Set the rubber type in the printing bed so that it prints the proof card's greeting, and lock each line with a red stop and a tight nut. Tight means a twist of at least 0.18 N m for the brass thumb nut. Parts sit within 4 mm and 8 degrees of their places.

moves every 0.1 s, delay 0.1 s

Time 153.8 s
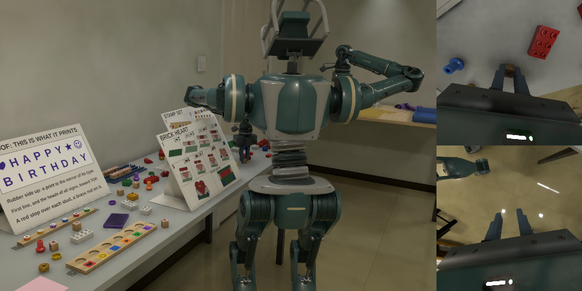C516 R639578715500600501492499600031e695546670 L537657739500600500592500539019e476574705

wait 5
L500485500
L497470499
L484464493500501498500
L470466484500501497500
L461469479500502497500e458480470
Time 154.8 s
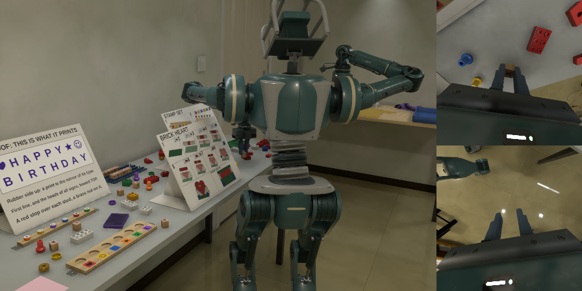C516 R639578715500600501492499600031e695546670 L533645737502600500592498539019e466566699

L458472477499502498500
L457475477
L457476477499502499500
L457475476498502498500
L457476475498502498500
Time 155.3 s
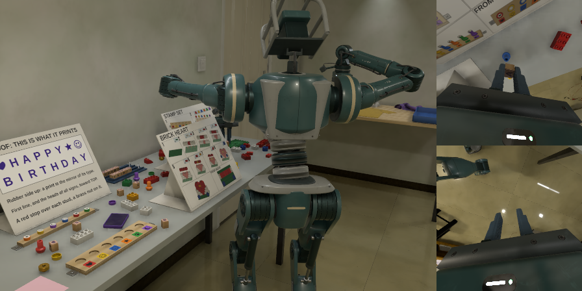C516 R639578715500600501492499600031e695546670 L507628725506600500593495535019e446560678

L457477475499502499500
L456479475499503500500
L455480474499504500500
L455482473499504499500
L454483473499504500500
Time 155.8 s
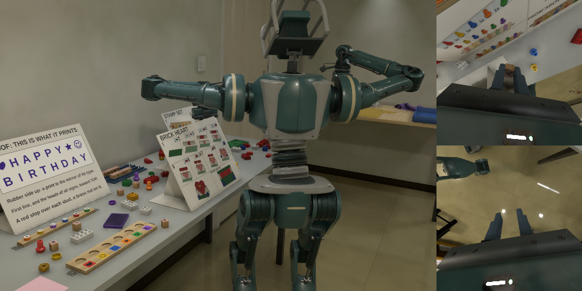C516 R639578715500600501492499600031e695546670 L485618713507600499595493531019e434560651

L454484472499504500500
L454486472499505500500
L453487473499505501500e503512459
L453491474500506501500e505514464
L452496476500507501500e505513469
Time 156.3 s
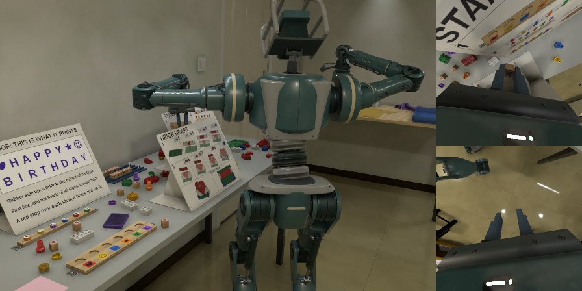C516 R639578715500600501492499600031e695546670 L459610699507600498597493522019e433566627

L451509485500511502500e504507479
L451522494500514502500e503505489
L451529500500515502500
L452531502501516502500
L453532502501516502500
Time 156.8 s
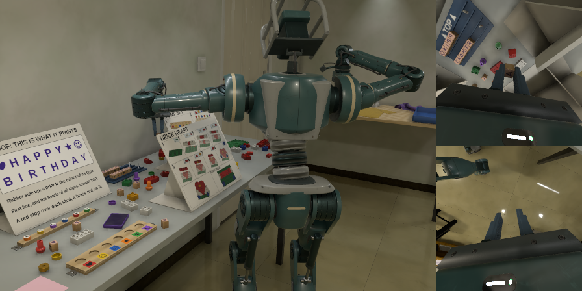C516 R638578715500600501492499600031e695546670 L433618694505600497600495499019e434568621

L453532503501516502500
L453532504502517502500
L453532504502517502500
L453533504501517502500
L455532504501516502500
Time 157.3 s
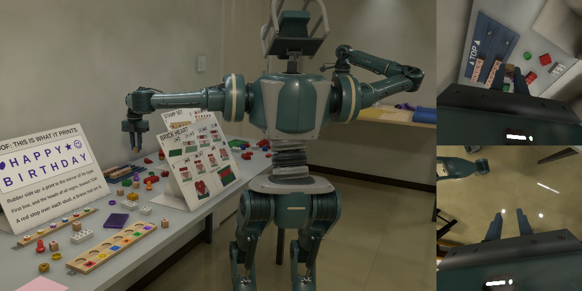C516 R639578715500600501492499600031e695546670 L406638697502600498594497466019e433566630

L464525504502513502500
L474518503502509502500
L486510502501505501500
L495503502500502501500
hold
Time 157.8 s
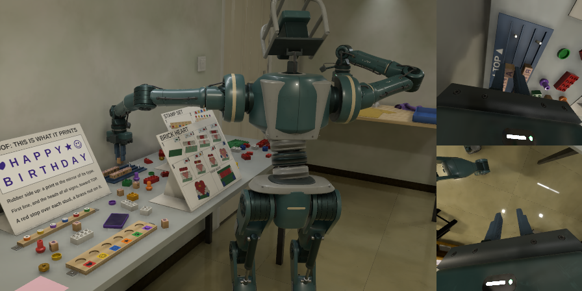C516 R638578715500600501492499600031e695546670 L394646699501600500588500453019e433565639

hold
L500510499
L500519499
L500520498
L500515499
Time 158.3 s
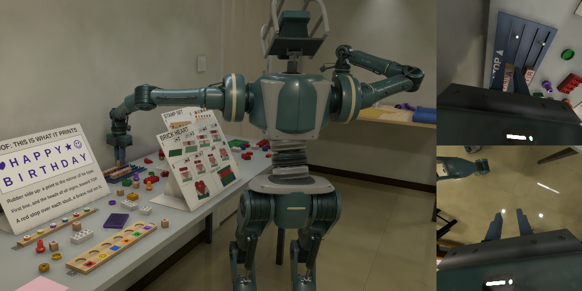C516 R638578715500600501492499600031e695546670 L394652699500600500588500452019e433566642

L499509498
L498505497
hold
hold
hold
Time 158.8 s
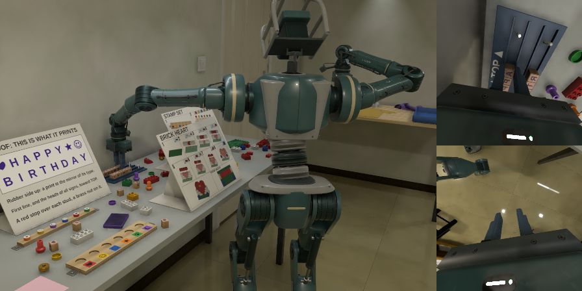C516 R638578715500600501492499600031e695546670 L394655698500600500588500453019e433566642

L500500500500500500512
hold
hold
hold
hold
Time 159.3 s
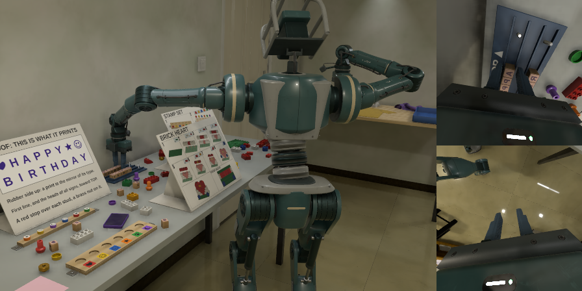C516 R639578715500600501492499600031e695546670 L394655698500600500588500453031e433566642

hold
L501485500
L504470499500500500503
L515463493500501499500
L528463487e504505456
L536464483501501499500e506511453
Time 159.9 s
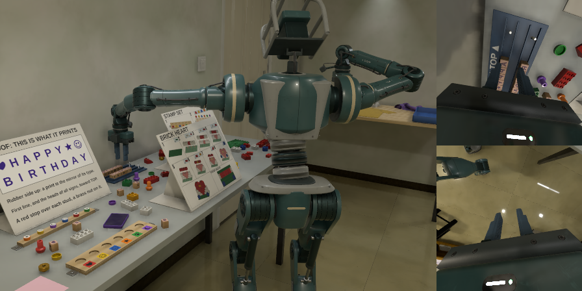C516 R638578715500600501492499600031e695546670 L400640694500600500587500451034e433566629

L540467481501501498500
L542470480501502498500
L543471480
L544471480500501498500
L544471480500501497500e512509473
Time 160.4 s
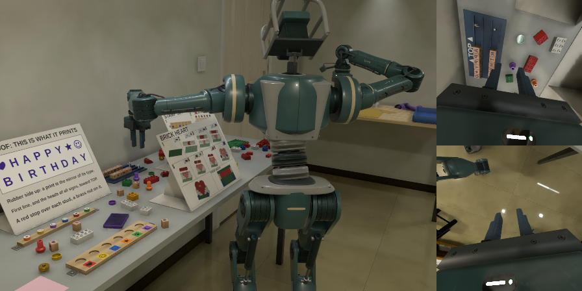C516 R639578715500600501492499600031e695546670 L424621682502600503586499449034e438571608

L544472479501502497500e513511475
L544473479e512502477
L545474479500501498500e511490478
L544475480500502498500e512482477
L536480483e511480480
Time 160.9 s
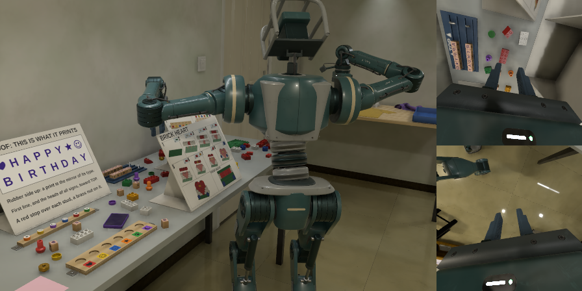C516 R638578715500600501492499600031e695546670 L446607670504600504584499446034e444569595

L526487488500501498500e508484486
L514494494
hold
hold
hold
